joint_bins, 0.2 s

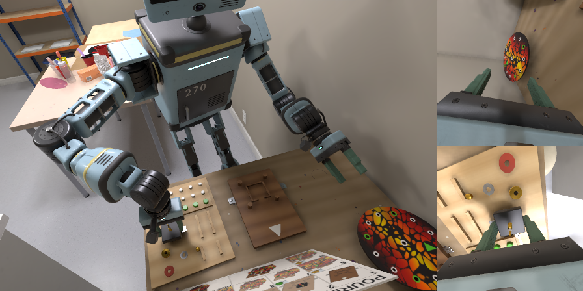R joints 100 60 -88 97 -97 82 -126, 499 -367 43, 0 0 -100, -29 -96 0, 55. L joints 59 11 -30 95 -5 -66 -56, 692 146 141, 91 -1 -41, -41 0 -91, 79. Torso joints 447. Base. Camera 873 -361 685, -65 33 -69, 51 85 -8

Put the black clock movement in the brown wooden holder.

137 128 134 131 135 143 134 101 128 128 128 128 128 128 128 183 128 128 128 128
